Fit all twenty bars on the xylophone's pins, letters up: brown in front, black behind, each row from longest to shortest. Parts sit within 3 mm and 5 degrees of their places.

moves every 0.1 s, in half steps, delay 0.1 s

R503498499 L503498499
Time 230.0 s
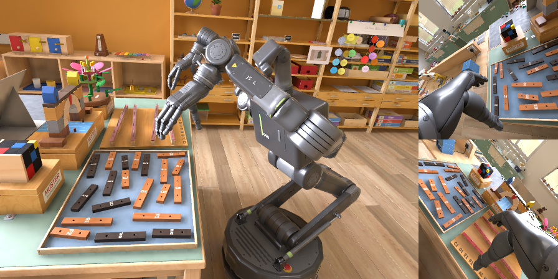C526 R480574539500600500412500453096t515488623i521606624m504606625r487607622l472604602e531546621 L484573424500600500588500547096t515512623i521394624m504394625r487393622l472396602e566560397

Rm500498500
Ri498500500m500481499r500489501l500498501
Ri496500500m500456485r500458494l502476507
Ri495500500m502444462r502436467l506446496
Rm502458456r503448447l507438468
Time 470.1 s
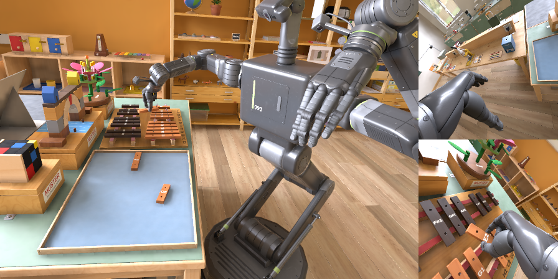C526 R433615580500600500449500586010t515529624i516564626m507544567r490542560l478540554e505556610 L550542364500600500577500564096t515512623i521394624m504394625r487393622l472396602e620551366

R527498615500534500500e561504516
R529500616500534500500
R530506614500534500500
R528514604503530499500
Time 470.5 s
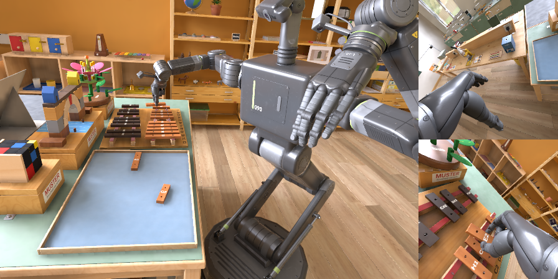C526 R439616604500600499470501596010t515529624i516564626m507544567r490542560l478540554e518557613 L550542364500600500577500564096t515512623i521394624m504394625r487393622l472396602e620551366

R521526581503524499500
R514532553502516501500
R507530528
R501520507500504500500e502510501
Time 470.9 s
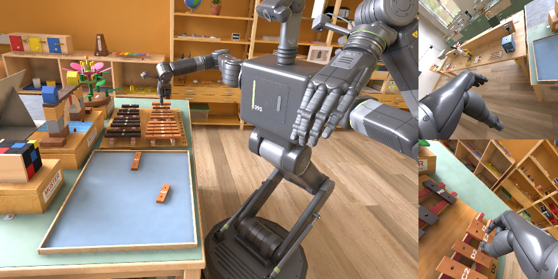C526 R442622616500600500482500598010t515529624i516564626m507544567r490542560l478540554e521556613 L550542364500600500577500564096t515512623i521394624m504394625r487393622l472396602e620551366

hold
hold
hold
hold
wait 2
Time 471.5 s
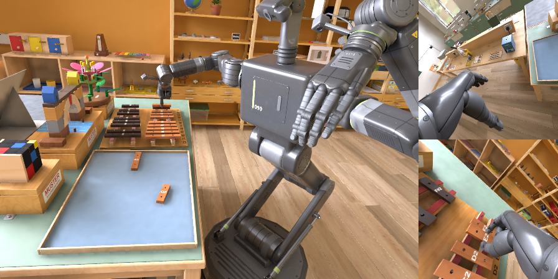C526 R442623616500600500483500599010t515529624i516564626m507544567r490542560l478540554e521558613 L550542364500600500577500564096t515512623i521394624m504394625r487393622l472396602e620551366

R498498495
hold
R498498495
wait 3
R500500496
R500504496
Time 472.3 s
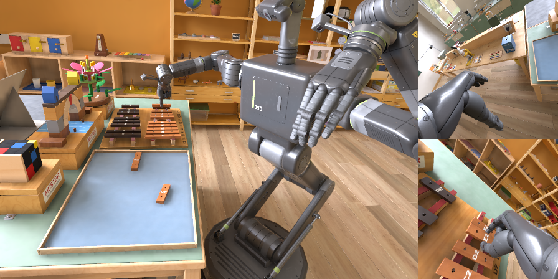C526 R442623616500600500483500599010t515529624i516564626m507544567r490542560l478540554e520558613 L550542364500600500577500564096t515512623i521394624m504394625r487393622l472396602e620551366

R500508496
R499510497
R499512497
R499512497
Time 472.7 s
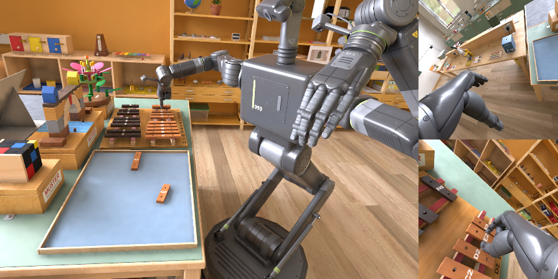C526 R442625615500600500483500599010t515529624i516564626m507544567r490542560l478540554e519558613 L550542364500600500577500564096t515512623i521394624m504394625r487393622l472396602e620551366

R501508498
hold
hold
hold
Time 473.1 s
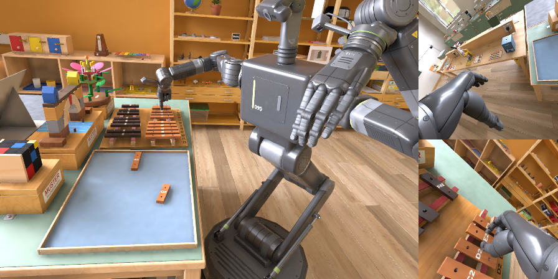C526 R442627615500600500483500599010t515529624i516564626m507544567r490542560l478540554e519558613 L550542364500600500577500564096t515512623i521394624m504394625r487393622l472396602e620551366

R499506497t501503499i500497499
R498514499t500501500i500499500
R498512499t500499500i500501500
Rt500498500i500502500
Rt500497500i500503500
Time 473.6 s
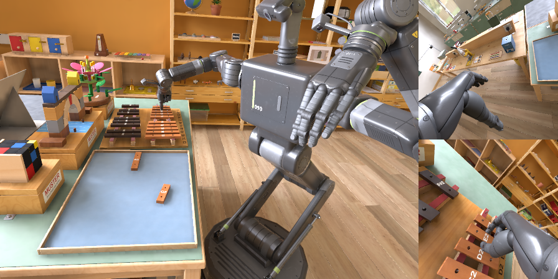C526 R442629615500600500483500599012t515528625i515566626m507544567r490542560l478540554e519558613 L550542364500600500577500564096t515512623i521394624m504394625r487393622l472396602e620551366

R501496498t500496500i500503500
R501486498t500495500i500504500
R500474496t500494500i500505500
R495454482500496500500
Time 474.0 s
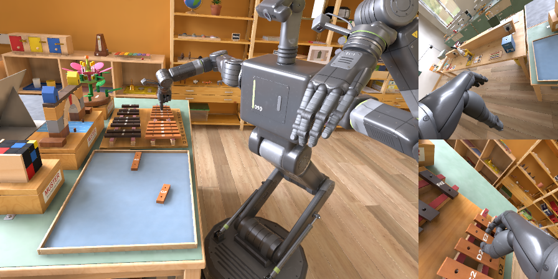C526 R442628615500600500483500599015t515526624i516568626m507544567r490542560l478540554e519558613 L550542364500600500577500564096t515512623i521394624m504394625r487393622l472396602e620551366

R489438464500490500500t500499500i500501500m500500502r500500502l500500502
R480440435500480500500t500501500i500499500m500499504l500499503e486496498
R473456409500470500500t500502500m500499505l501499504e471500495
R468476391500466500500i500498500m500499505r500500502e460504492
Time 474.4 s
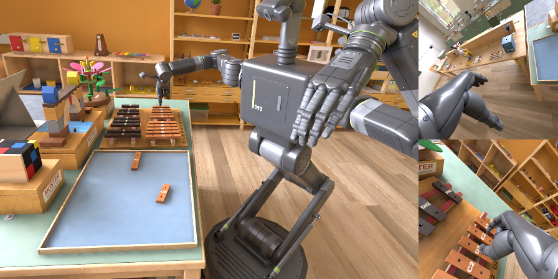C526 R439617607500600500474500597019t515523624i516570626m507544570r490542562l478539556e517557613 L551542364500600500577500564096t515512623i521394624m504394625r487393622l472396602e620551366

R467490389500464500500r500500502
R469498385500464500500i499499500r500500502l500500502
R472496387500464500500
R476500384500462500500r500499501
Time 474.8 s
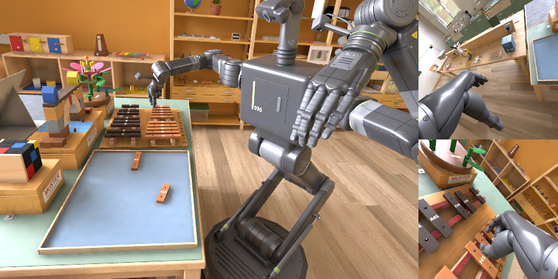C526 R433615585500600500451500587016t515524624i515569626m507543574r490542564l479539559e506556610 L550542364500600500577500564096t515512623i521394624m504394625r487393622l472396602e620552366

R478500385500462500500r500499501
R480500384500462500500
R484498386500462500500r500499501
R488498386498462499500
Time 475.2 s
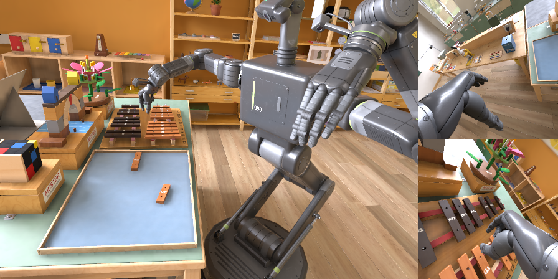C526 R429615562500600501430499572017t515524624i515569626m507543574r490541565l478539560e493556605 L550542364500600500577500564096t515512623i521394624m504394625r487393622l472396602e620552366

R494498384498462499500
R498498384498462499500
R502500385500462500500
R506500385500460500500
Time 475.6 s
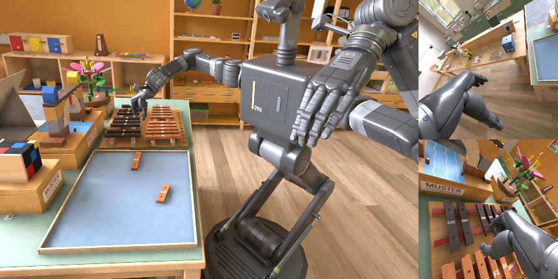C526 R428615539500600500414500551017t515524624i515569626m507543574r490540566l478539560e480556596 L550542364500600500577500564096t515512623i521394624m504394625r487393622l472396602e620552366

R509498384500460500500
R513498384497460501500e442498445
R517500386497462501500e444494440
R521502388499462502500
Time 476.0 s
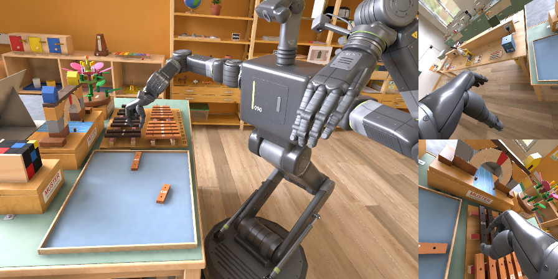C526 R430615516500600500403500526017t515524624i515569626m507543574r490540566l478539560e469556585 L550542364500600500577500564096t515512623i521394624m504394625r487393622l472396602e620551366

R522512389500460500500
R522532398500464500500
R521550410498468499500
R518562435498476499500
